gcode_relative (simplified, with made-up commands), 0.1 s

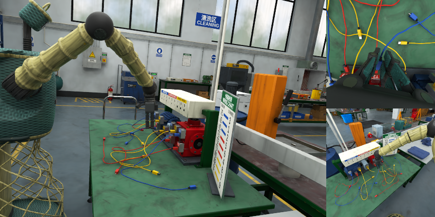R 749 -210 165, 9 -2 -100, 23 97 1, 13. Base. Camera 389 -1522 533, 31 93 -18, 95 -29 10

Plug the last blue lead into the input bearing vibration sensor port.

G91 G1 X16.5 Y-7.9 Z1.5 A0.0 B0.0 C4.1 S0.2
